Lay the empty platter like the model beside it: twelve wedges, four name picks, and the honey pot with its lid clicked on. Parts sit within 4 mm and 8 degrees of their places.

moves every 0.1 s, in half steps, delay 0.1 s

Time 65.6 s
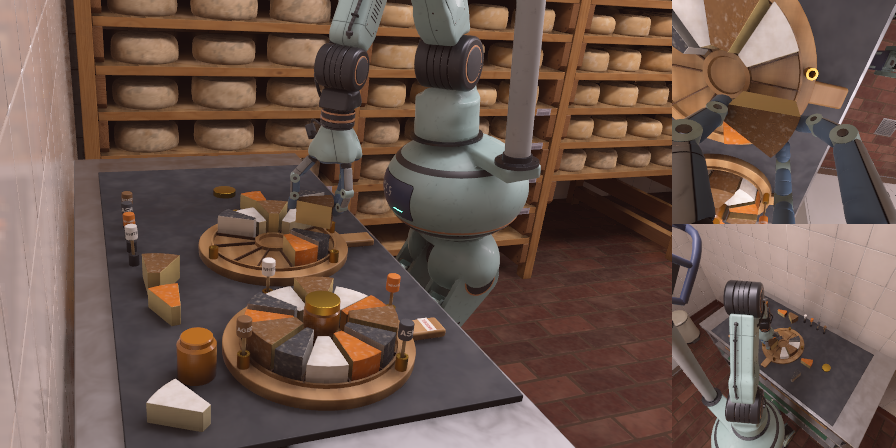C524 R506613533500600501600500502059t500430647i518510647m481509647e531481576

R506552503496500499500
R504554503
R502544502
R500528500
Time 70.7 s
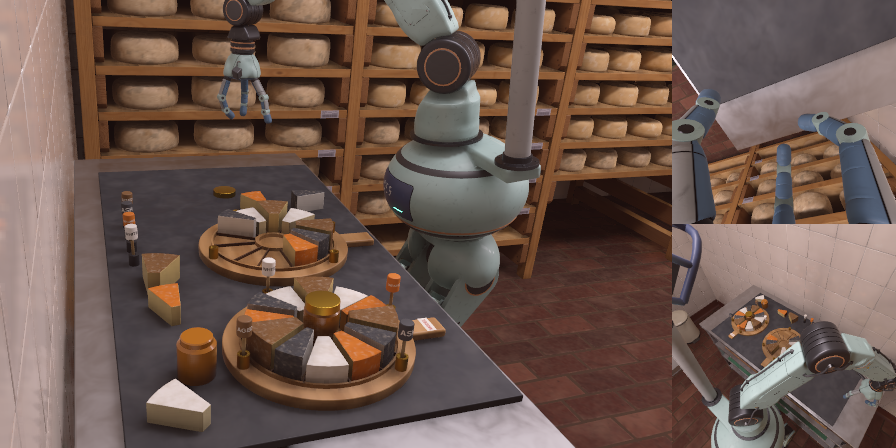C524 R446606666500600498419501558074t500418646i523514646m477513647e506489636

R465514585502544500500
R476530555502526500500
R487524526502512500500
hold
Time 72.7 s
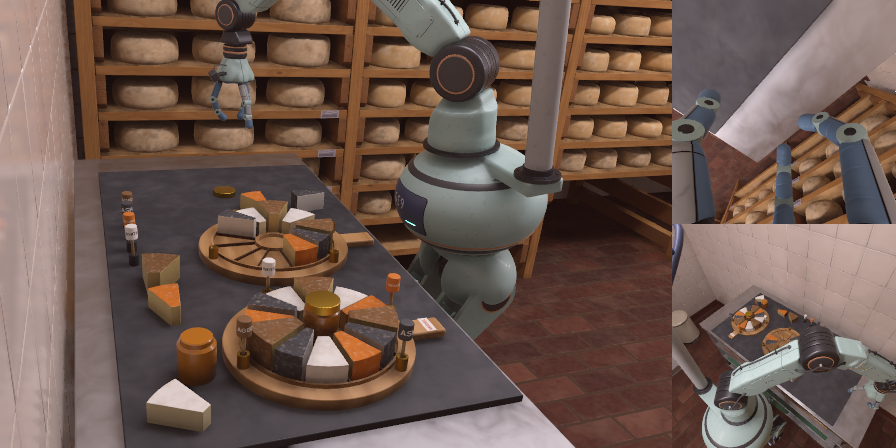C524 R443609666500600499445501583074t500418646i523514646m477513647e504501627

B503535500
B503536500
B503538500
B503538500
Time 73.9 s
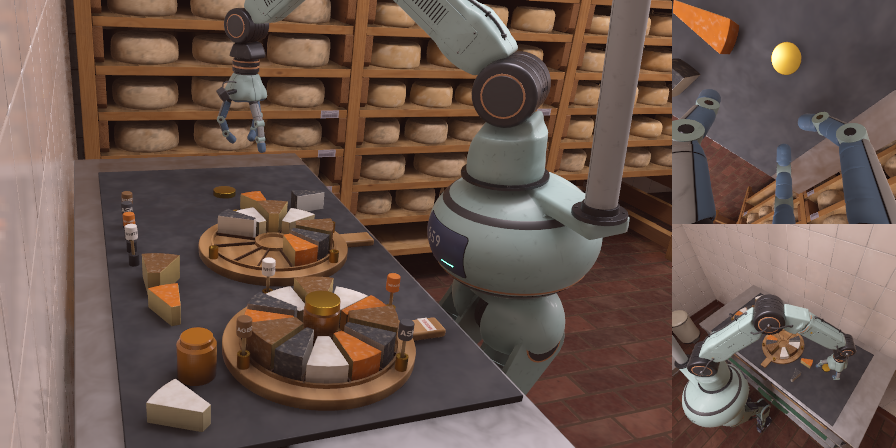C524 R456609618500600499445501583074t500418646i523514646m477513647e517501579

B503531500
B502530500
B502529500
B502527500
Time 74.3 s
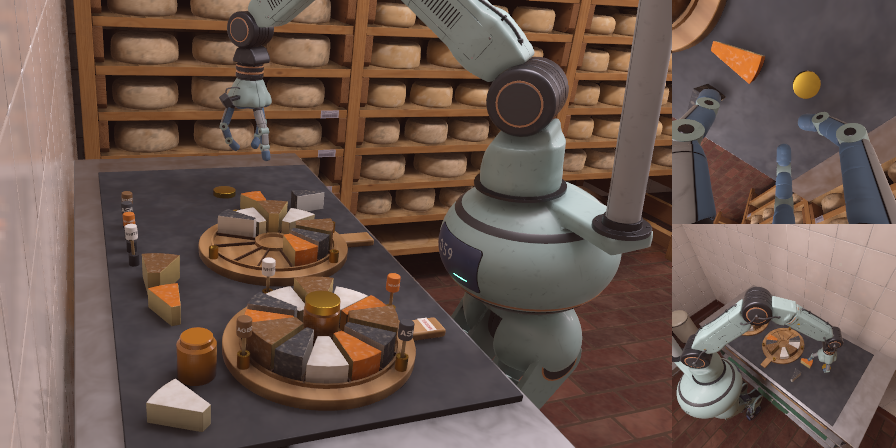C524 R459609604500600499445501583074t500418646i523514646m477513647e521501566

B502524501
B502520501
B501518500
B501515500
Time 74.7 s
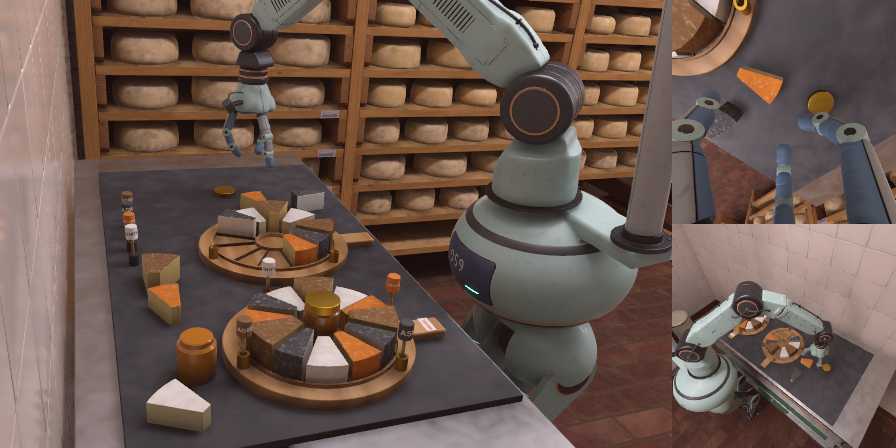C524 R462609593500600499444501583074t500418646i523514646m477513647e523501555

B501512500
B501509500
B500505500
hold
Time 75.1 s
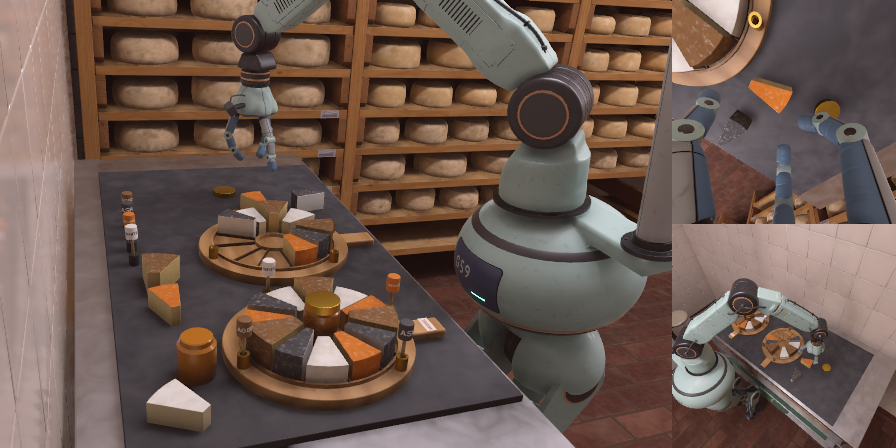C524 R464609588500600499444501583074t500418646i523514646m477513647e525501550

hold
hold
hold
hold
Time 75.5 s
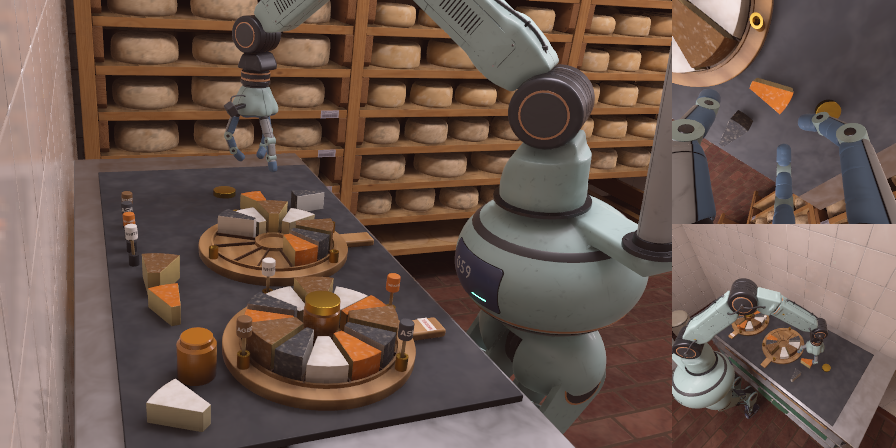C524 R464609588500600499444501583074t500418646i523514646m477513647e525501549

hold
hold
R498530500
R496558497
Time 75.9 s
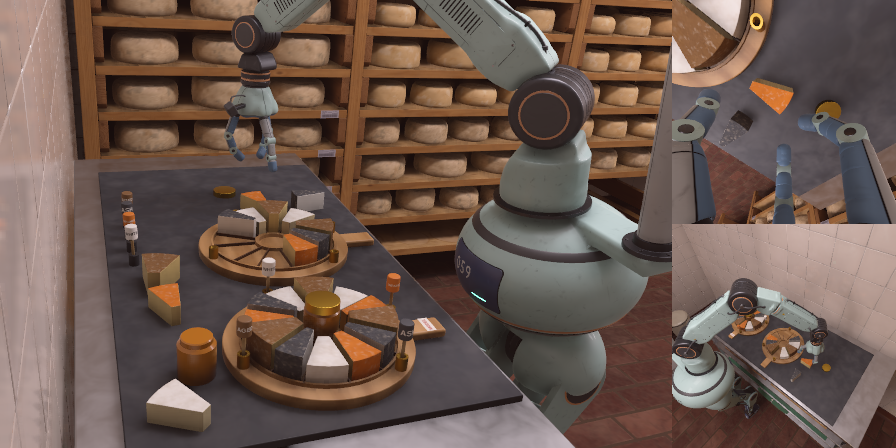C524 R464610588500600499444501583074t500418646i523514646m477513647e525501549

R494566497
R494556497502500500500
R496534497
R500512500
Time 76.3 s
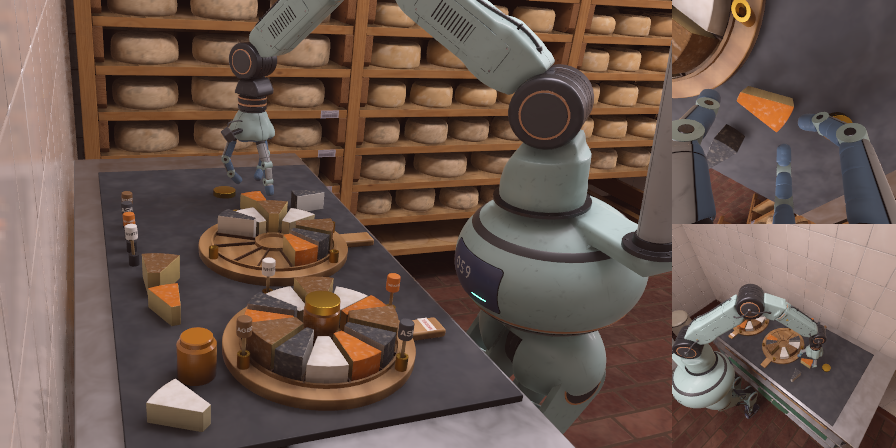C524 R463623587501600500445500583074t500418646i523514646m477513647e521507551

hold
hold
R500518502500502502500
R502538502
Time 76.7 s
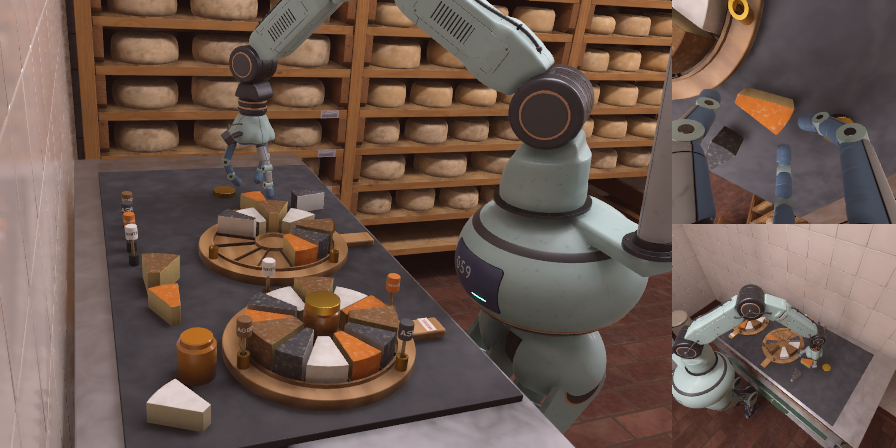C524 R463624587500600500445500583074t500418646i523514646m477513647e520508551

R502540502
R500530500
R500516498
hold
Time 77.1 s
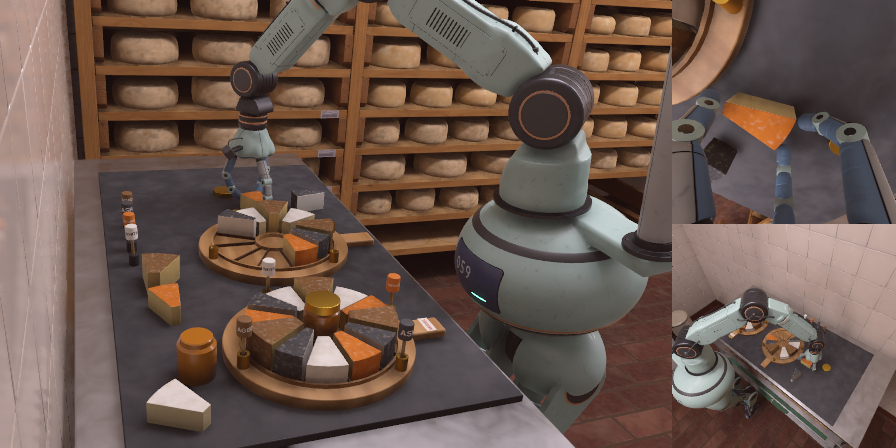C524 R463632587500600500445500584074t500418646i523514646m477513647e518512553

R500500500
hold
Rt500505500i495497500m505497500
hold
Rt500506500
Rt500508501
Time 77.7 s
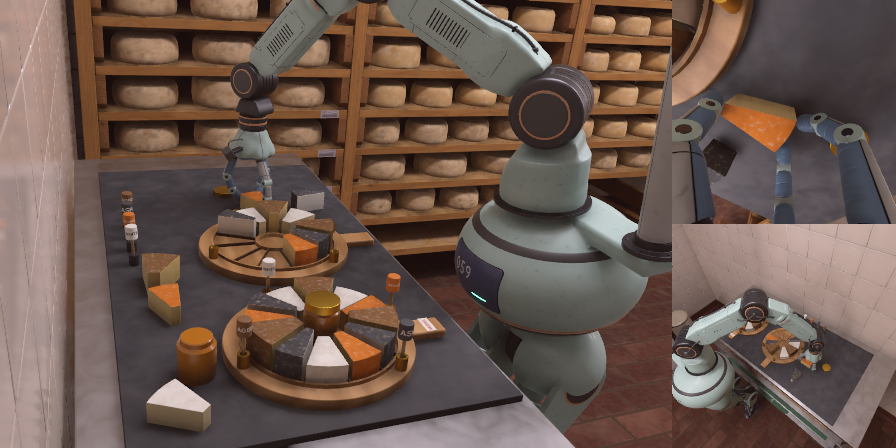C524 R463632587499600500445500584067t500422646i520512647m480512647e518513553

Rt500509501
Rt500509500
Rt500509500i500498500
Rt500510500i500497500m501497500
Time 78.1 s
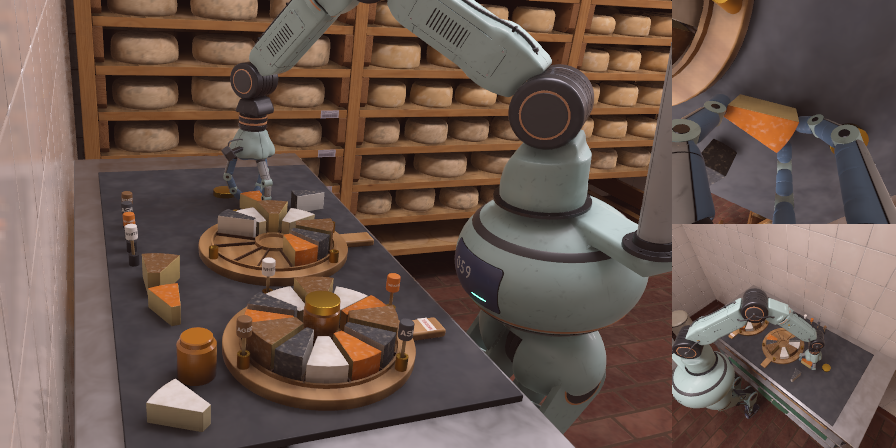C524 R463632587499600500445500584060t500429646i518512647m482512647e518513553

Rt500510501i500495500m501496499
Rt500508502i500493499m501494499
Rt500506503i499492498m501492498
Ri499491498m501491498
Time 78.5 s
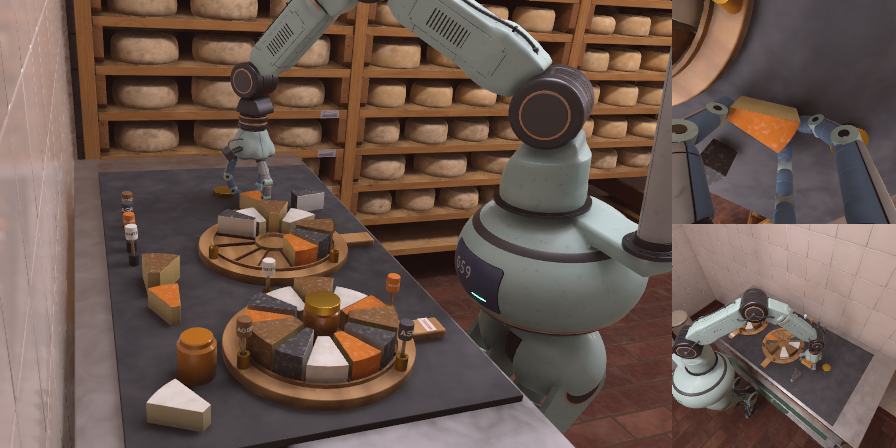C524 R463632587499600500445500584059t500432646i519512647m482512647e518513553

hold
R500496500
R500472498500504500500
R505446495500510500500
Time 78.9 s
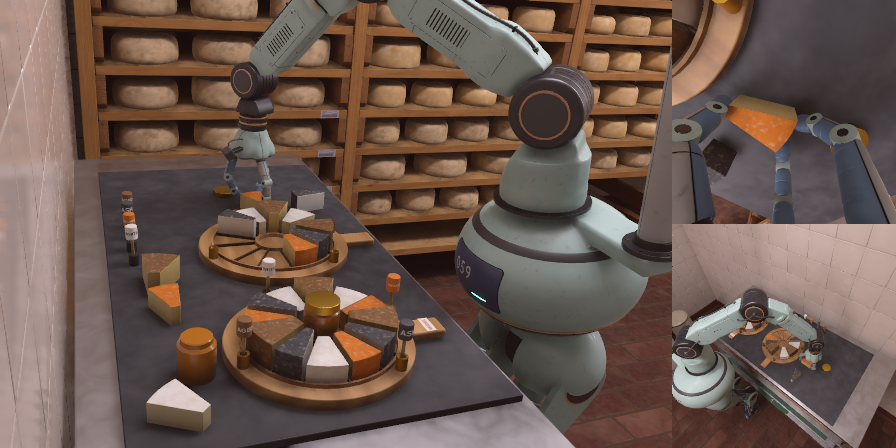C524 R463631587499600500445500584058t500430647i519509647m482509647e518512553

R522424480500532500500
R537418462500554500500
R553436442498570500500
R563460430498580498500
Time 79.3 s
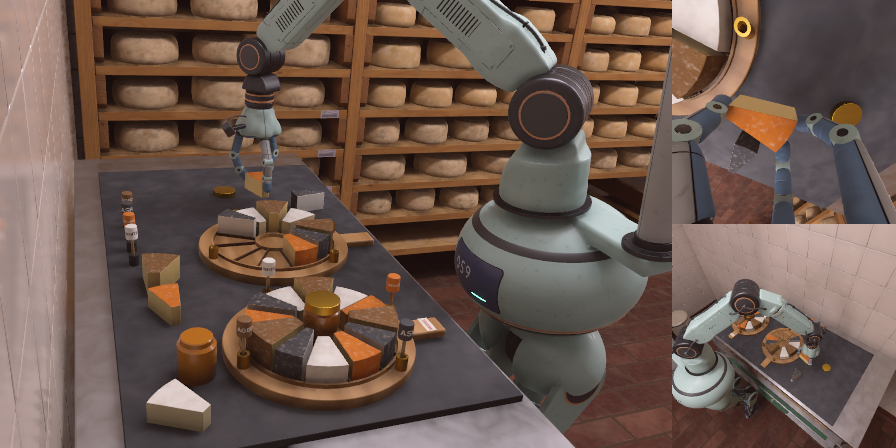C524 R467617583499600500466499594058t500430647i519509647m482509647e525500548

R566476428498582498500
R565482430500584498500
R565484430500582498500
R570484425498584498500
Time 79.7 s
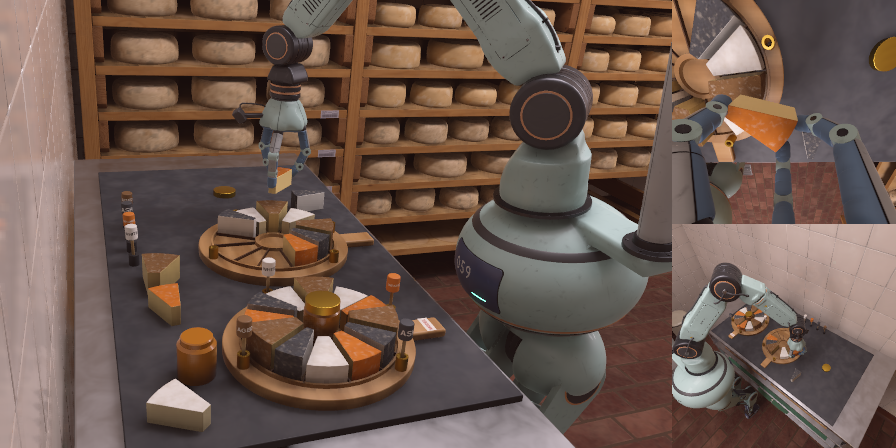C524 R482611568499600500526500596058t500430647i519509647m482509647e535487538

R572486423498578498500
R572494423500572498500
R553520442500552500500
R530542467498530500500
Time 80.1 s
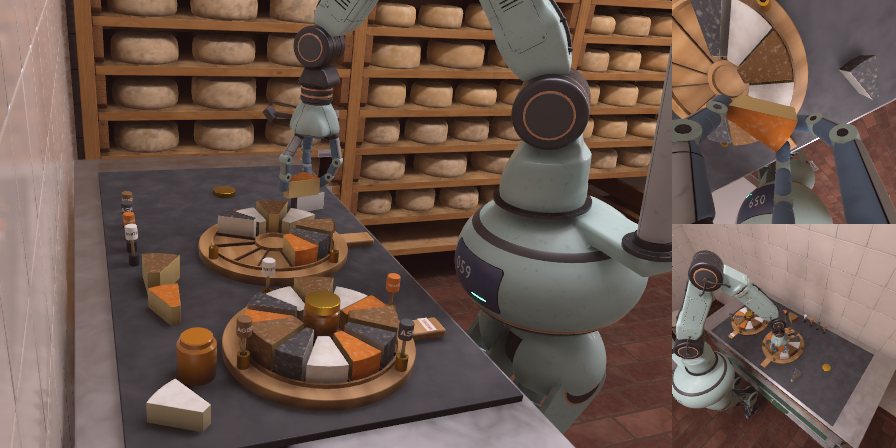C524 R498608552500600501576500565058t500430647i519509647m482509647e545478529

R512532488498512498500
R503510496
hold
R500500500
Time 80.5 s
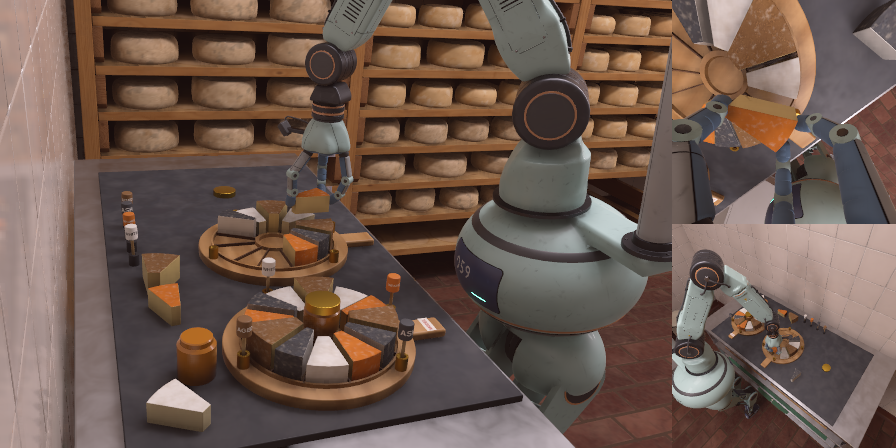C524 R502614547500600500584500554058t500430647i519509647m482509647e543479528

R500506502
R502528500500502502500
R504552499
R504558499
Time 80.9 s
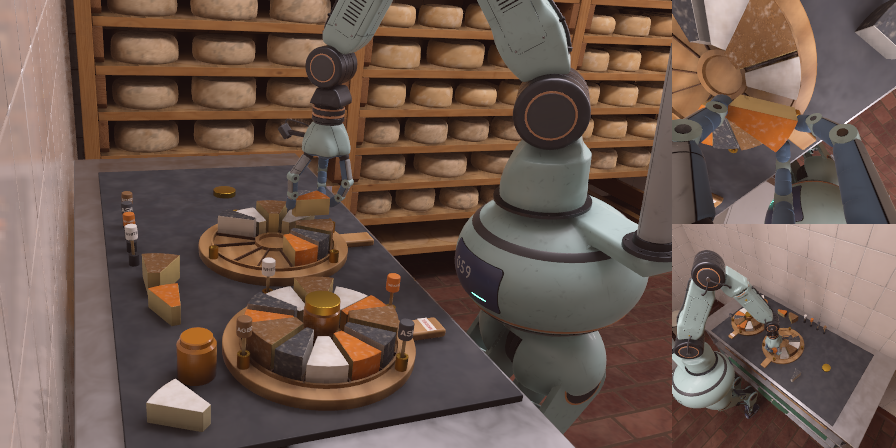C524 R502617547500600500584500554058t500430647i519509647m482509647e541480529

R502552500
R498530500
R498512500
hold
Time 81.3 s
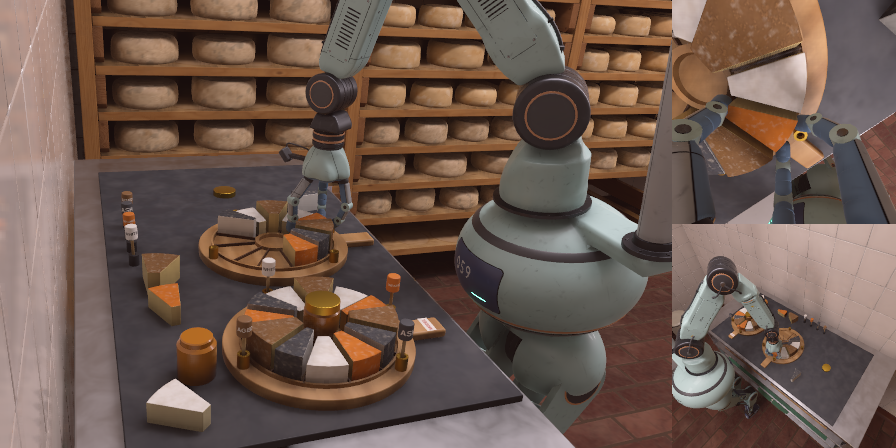C524 R502627547500600500584500554058t500430647i519509647m482509647e534486531

R500500500
hold
hold
Rt500498500i504502499m496503499
Rt500499501m496502499
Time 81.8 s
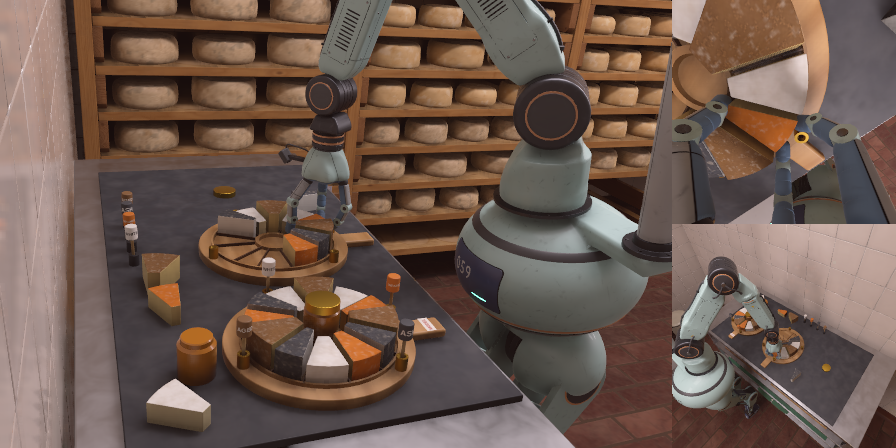C524 R502628547500600500584500554058t500430647i519509647m482509647e533486531

Ri504502499m496502499
Ri505503500m494502500
Rt500499501i504502501m497501501
Rt500498500i502501501m499500501
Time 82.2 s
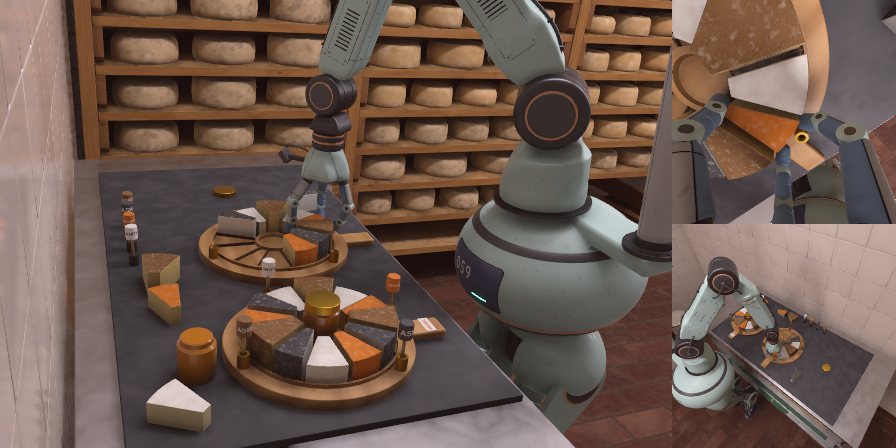C524 R502628547499600500584500554068t500428648i524512646m476512646e533486531

Rt500495500i499499501
Rt500493498i498499500m501500500
Rt500493498m501500500
Rt500493498i499500500
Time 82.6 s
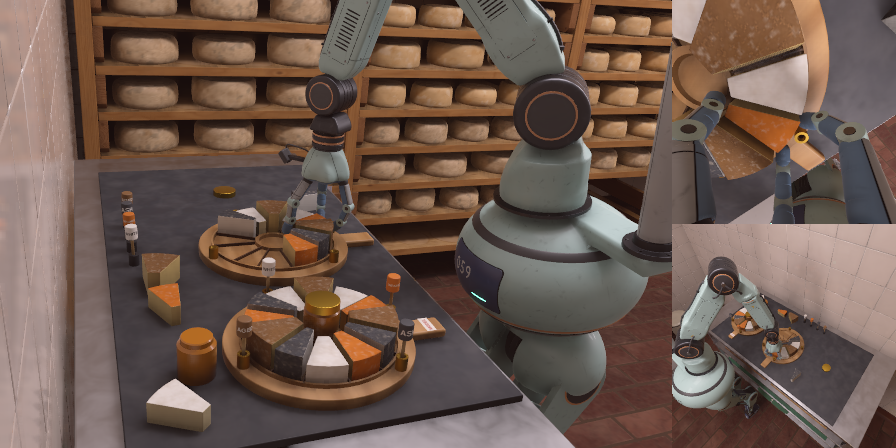C524 R502628547499600500584500554072t500421647i524512647m476512646e533486531

hold
Rt500496499
R500496498t500500499
R498472498t500502500i500501500m500501500
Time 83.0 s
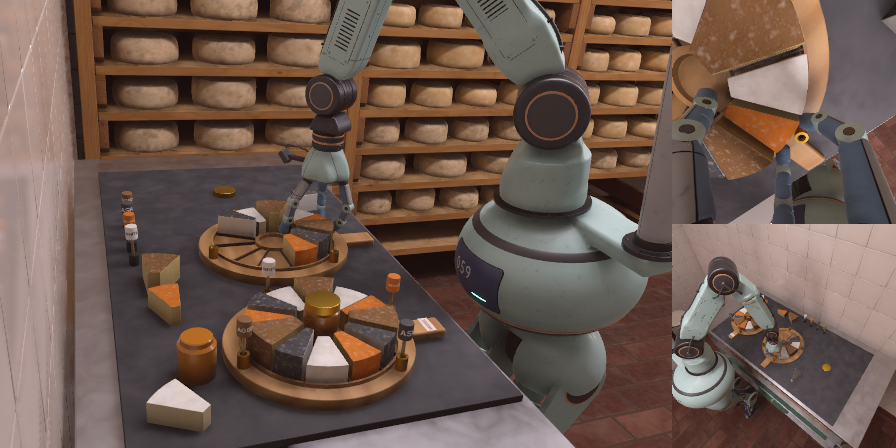C524 R502628547500600500584500554076t500415645i523512647m477512646e533486531

R493448493500498500500
R471442468500484500500
R447452442500470500500
R430476425500458500500
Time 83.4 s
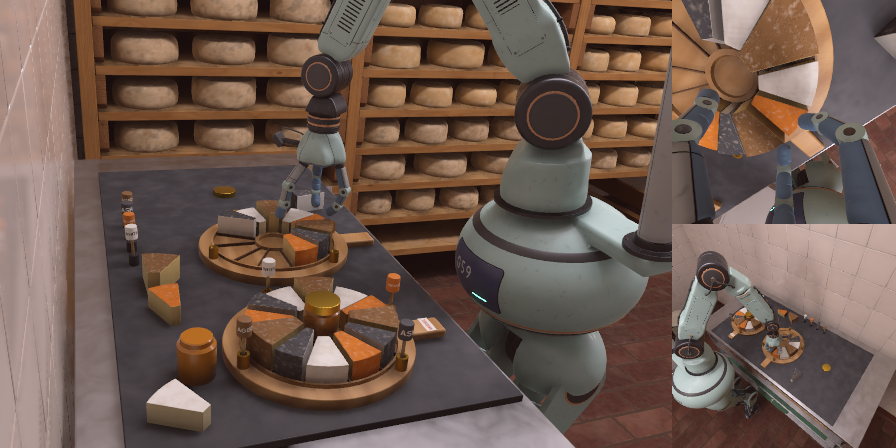C524 R498617542499600500579500561075t500417645i523513647m477513646e539481527

R423496419500450500500t500501501
R420506415500444500500
R420506413498440500500
R422506413498436500500
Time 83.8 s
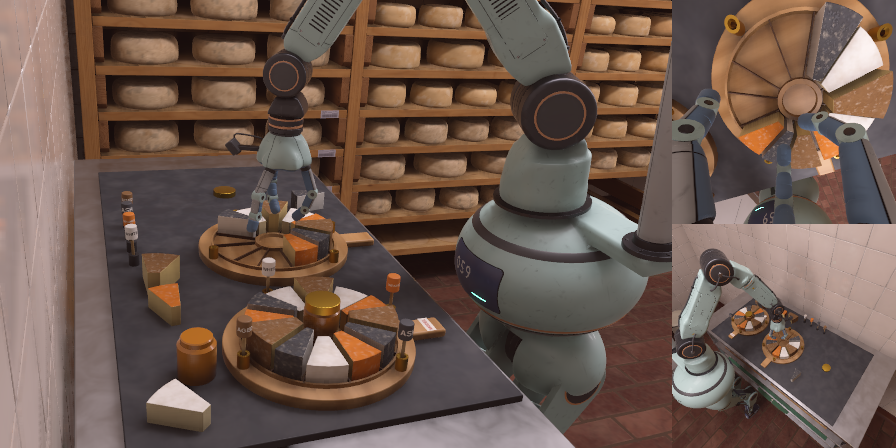C524 R481616524500600501550499586075t500418646i523513647m477513646e534484519

R420506413500434500500
R420506415500436500500
R422506415498438502500
R422506415498440502500
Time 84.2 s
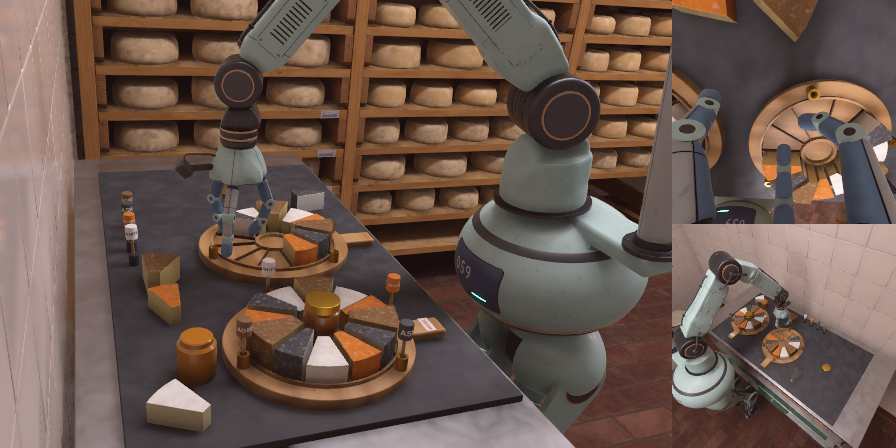C524 R464617504500600501503499600074t500418646i523513647m477513646e526493510

R422506415498444500500
R422506415498450500500
R425510418498456502500
R442524437500470502500
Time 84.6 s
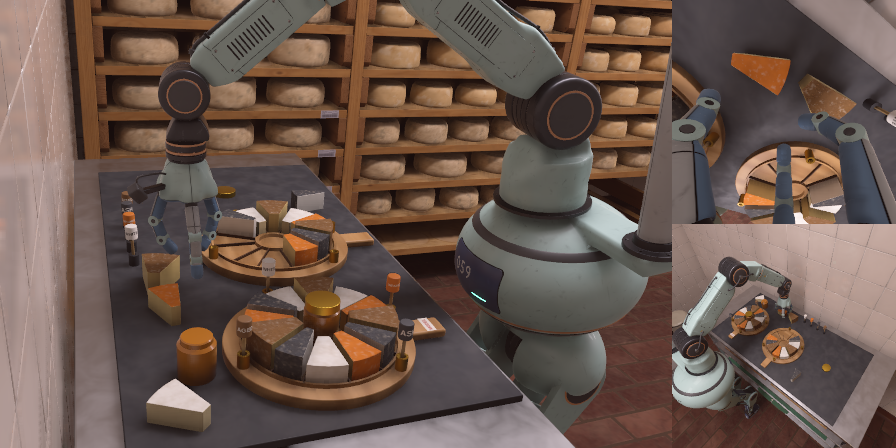C524 R447618485501600500463500593074t500418646i523513647m477513646e517505501

R464536461500484502500
R483528483
hold
hold
